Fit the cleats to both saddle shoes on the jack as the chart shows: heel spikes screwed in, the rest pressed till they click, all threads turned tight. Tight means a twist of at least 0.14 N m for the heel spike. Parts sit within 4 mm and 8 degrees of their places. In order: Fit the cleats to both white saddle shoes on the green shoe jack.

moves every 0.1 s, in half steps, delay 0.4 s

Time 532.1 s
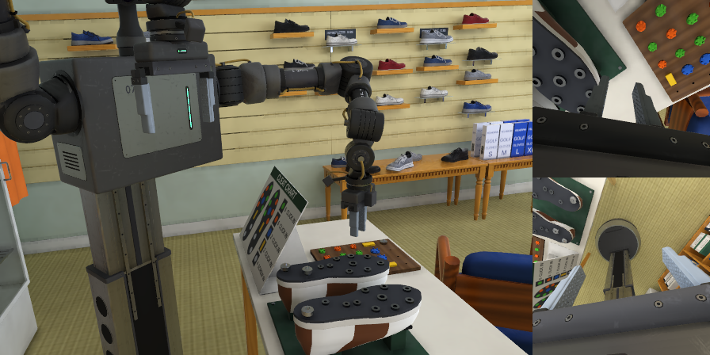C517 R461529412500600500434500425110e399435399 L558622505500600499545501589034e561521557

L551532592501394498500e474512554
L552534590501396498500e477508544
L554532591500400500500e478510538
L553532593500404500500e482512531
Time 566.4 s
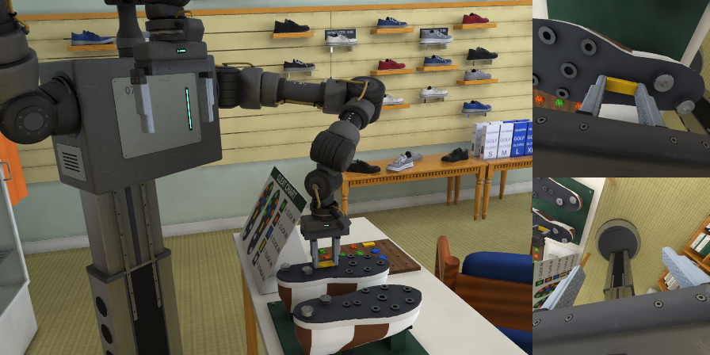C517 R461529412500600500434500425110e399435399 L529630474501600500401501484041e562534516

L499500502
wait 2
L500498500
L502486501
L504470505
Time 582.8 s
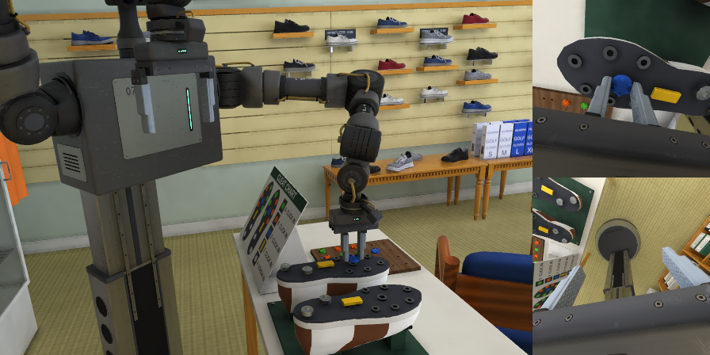C517 R461529412500600500434500425110e399435399 L547627475500600500401500483029e564529526

L500512500
L500514500
L500516500
L500520500e499504493
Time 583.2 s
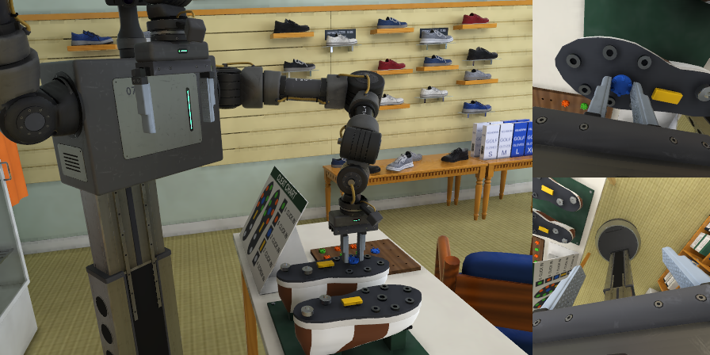C517 R461529412500600500434500425110e399435399 L547629476500600500401500483029e564530525

L500520500e498508495
Le499508497
hold
hold
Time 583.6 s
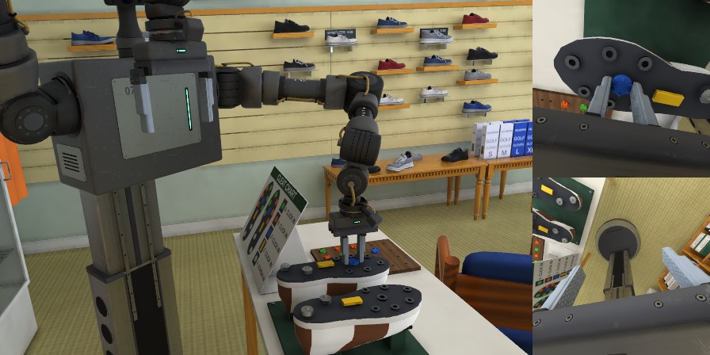C517 R461529412500600500434500425110e399435399 L547630475501600500401501483029e563530525

hold
L500510500
L500502500501500503510
hold
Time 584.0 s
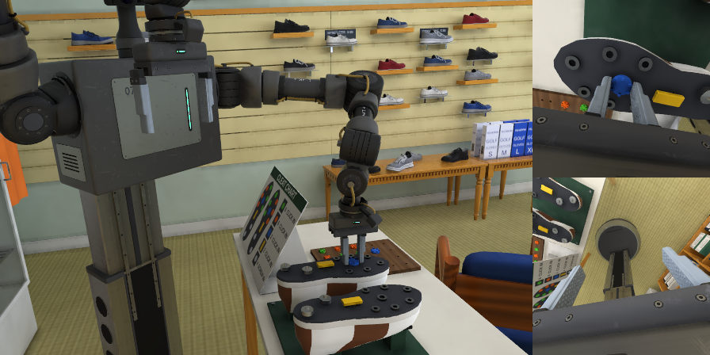C517 R461529412500600500434500425110e399435399 L547630475501600500401501483029e564530525

L500500500500500500500
hold
L497496501
L499484502
L503472506
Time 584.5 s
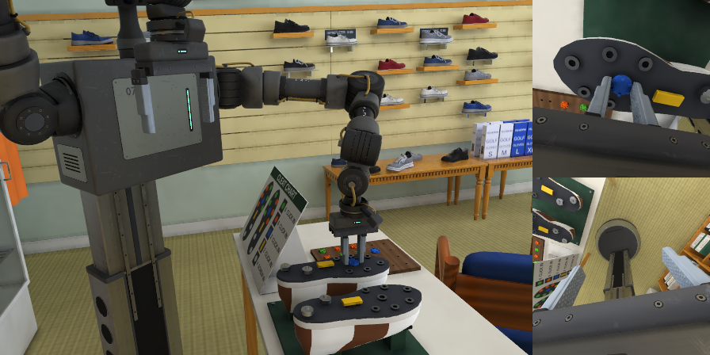C517 R461529412500600500434500425110e399435399 L547630475500600500401500483039e564530525

L513460527
L524458553
L539468586
L550488612500498500500
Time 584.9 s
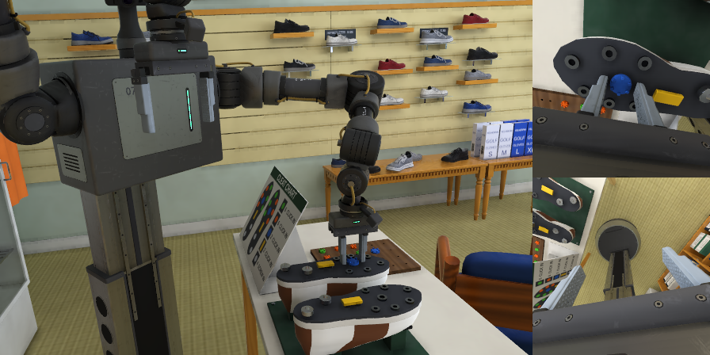C517 R461529412500600500434500425110e399435399 L547628476500600500401500483039e564528526

L555508623e483494624
L558520623
L555532619
L553542615
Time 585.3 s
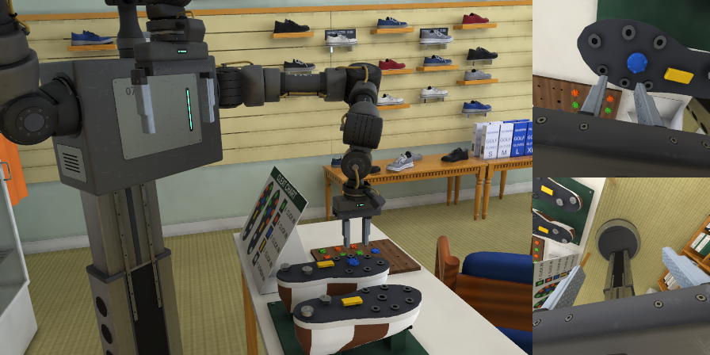C517 R461529412500600500434500425110e399435399 L553621488500600500401500483039e563524545

L552548613500498500500
L552550613
L553554615e471512555
L551558610e477510540
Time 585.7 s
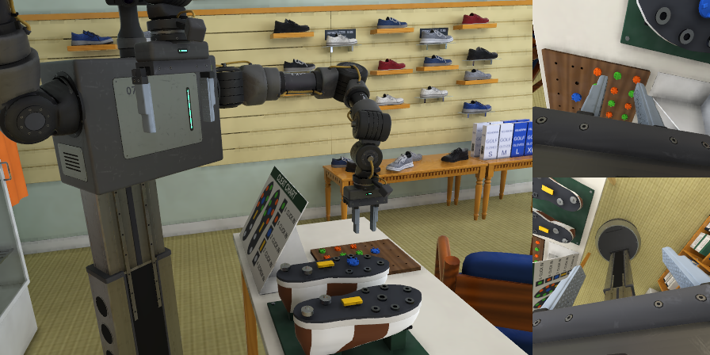C517 R461529412500600500434500425110e399435399 L565626513500600500402500483039e558526567

L545568596
L536578578
L522576545
L510568519
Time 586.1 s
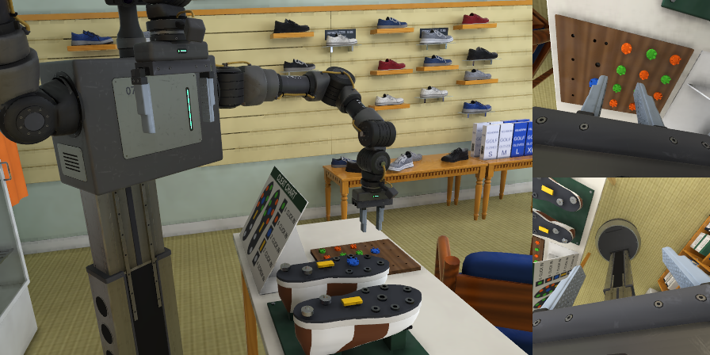C517 R461529412500600500434500425110e399434399 L575636537499600500402499482039e552528579

L501546503
L498524499
L498508499
hold
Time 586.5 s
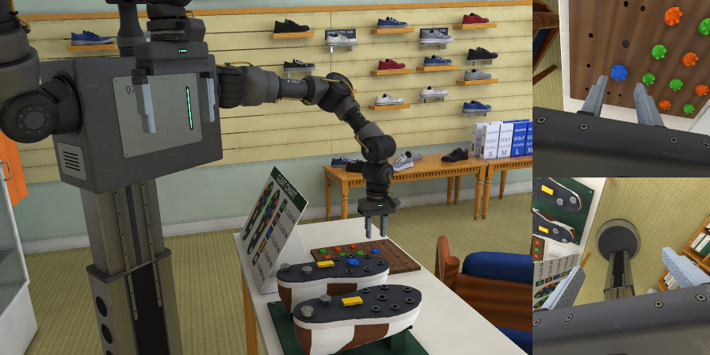C517 R461529412500600500434500425110e399434399 L582652551499600500402499482039e552535576

hold
hold
hold
L500514500
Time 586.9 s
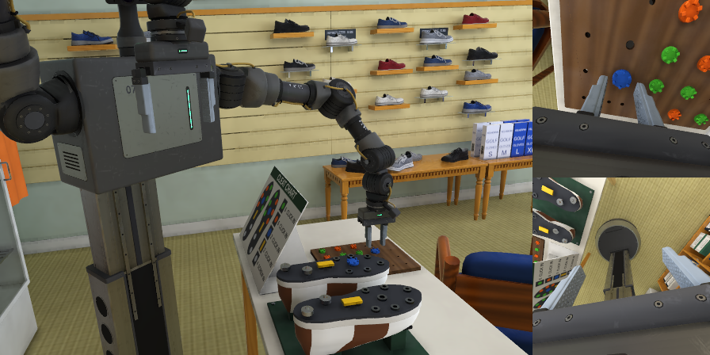C517 R461529412500600500434500425110e399434399 L582657551500600500402500482039e553537575

L498526499500498500500
L498528499
L500520500500500500461
hold
hold
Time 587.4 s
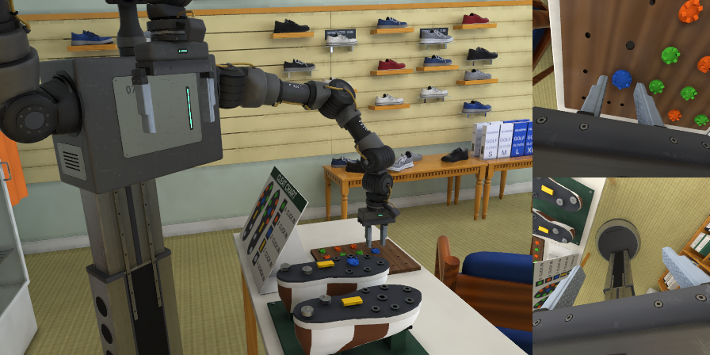C517 R461529412500600500434500425110e399434399 L582658551500600500402500482039e553539573

hold
hold
L500500500
L500498500
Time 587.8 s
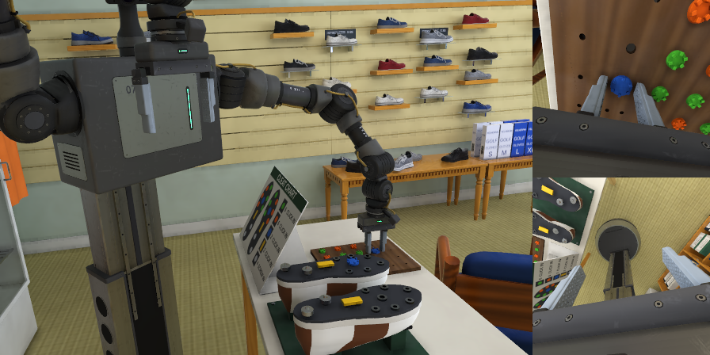C517 R461529412500600500434500425110e399434399 L582662551500600500402500481030e553541572

L500486500
L499468497
L497444489
L494426477
L488416449
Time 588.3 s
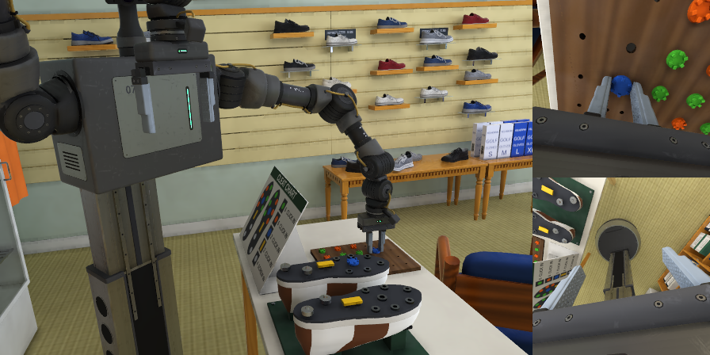C517 R461529412500600500434500425110e399434399 L582662551500600500402500481029e553540573

L480416422
L478422400
L477432393
L475436388
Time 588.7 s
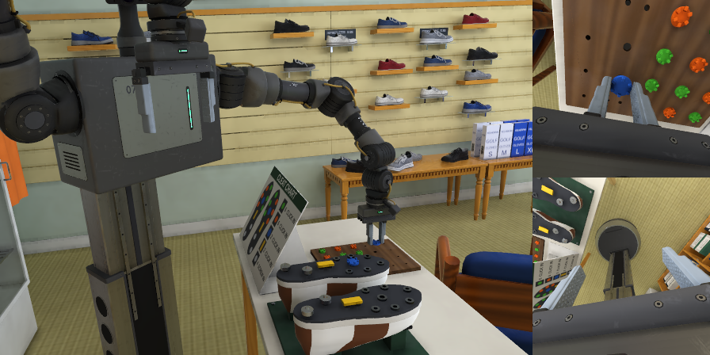C517 R461529412500600500434500425110e399434399 L581649548500600500402500481029e552533578

L474438390502502501500e530480434
Re497504501 L472442389e531476424
L471450386
L470464381
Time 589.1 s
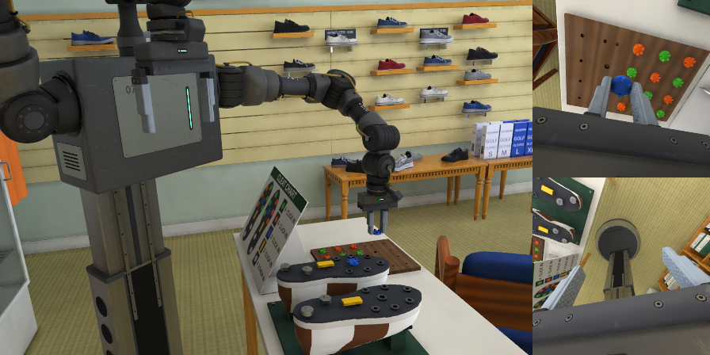C517 R461529412500600500434500425110e399434399 L576634528500600500402500481029e556529571

L472476377
L471490374
L470498376e511502379
L469500373498502499500e503498377
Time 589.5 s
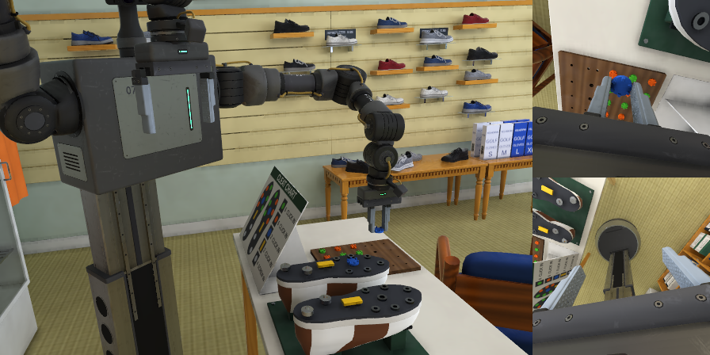C517 R461529412500600500434500425110e399435399 L571623505500600500402500482029e562525554

L471498374
L469498373
L470502376
L471502379
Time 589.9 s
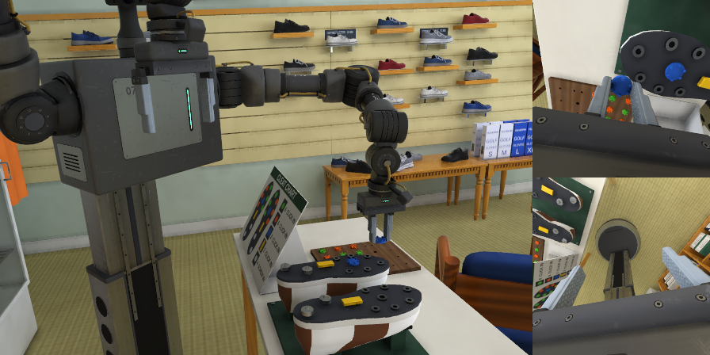C517 R461529412500600500434500425110e399435399 L565621479500600501402500482029e564525530

L473508387
L478522412
L485532442
L493530474
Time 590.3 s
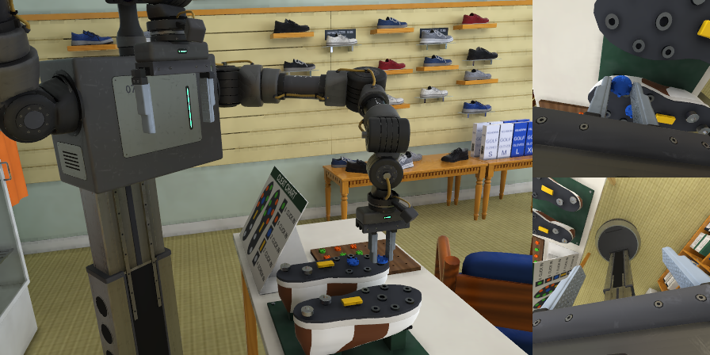C517 R461529412500600500434500425110e399434399 L558621453500600500401500483029e560527505

L499520493
L502510501
hold
hold
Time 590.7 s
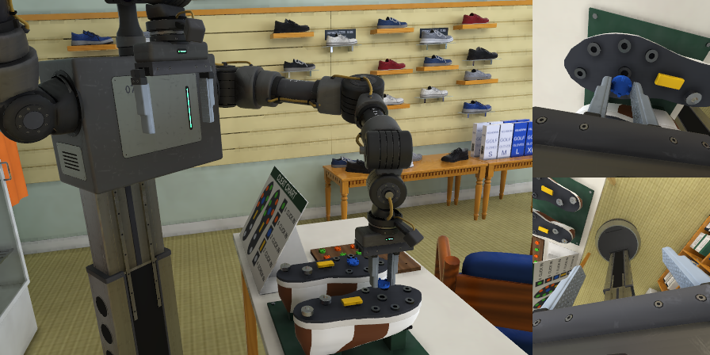C517 R461529412500600500434500425110e399434399 L554626437500600500401500483029e554532491

hold
L500502500
L499504502
L499508502
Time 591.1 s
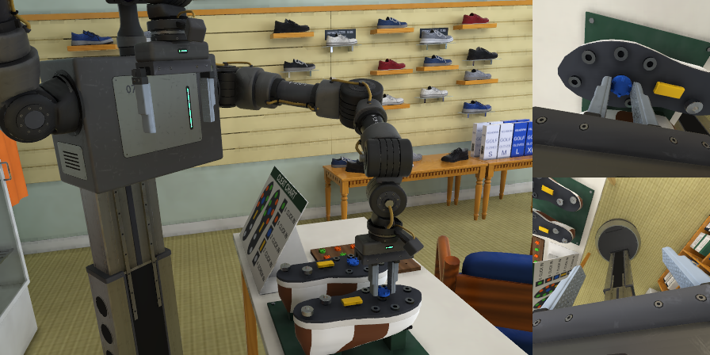C517 R461529412500600500434500425110e399434399 L554628437500600500401500483029e554533491

L499510502
L500512500
L500514500
L500514500
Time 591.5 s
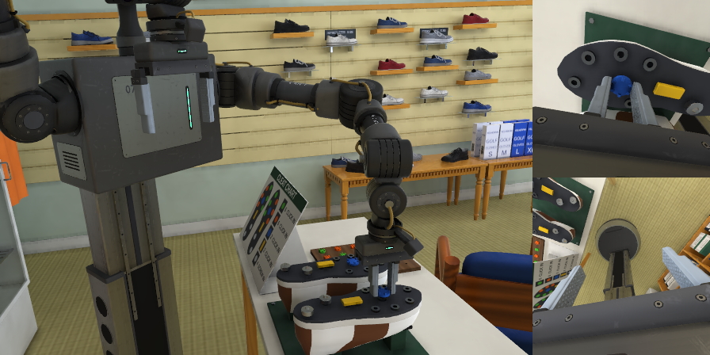C517 R461529412500600500434500425110e399434399 L554628437500600500401500483029e554533491

L499518502
hold
hold
hold
